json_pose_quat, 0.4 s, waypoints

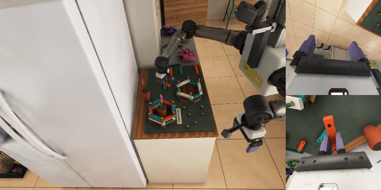R 616 -199 104, 0 0 -100, 79 62 0, 17. L 429 475 347, 0 0 -100, 0 -100 0, 94. Base. Camera 778 807 1036, 1 -70 -71, -98 15 -15
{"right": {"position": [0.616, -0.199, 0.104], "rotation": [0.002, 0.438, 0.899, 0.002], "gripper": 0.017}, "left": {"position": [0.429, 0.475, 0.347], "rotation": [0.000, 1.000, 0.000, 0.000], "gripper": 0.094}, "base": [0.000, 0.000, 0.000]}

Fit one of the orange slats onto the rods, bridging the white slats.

{"right": {"position": [0.529, -0.130, 0.138], "rotation": [-0.002, 0.174, 0.985, 0.001], "gripper": 0.011}}
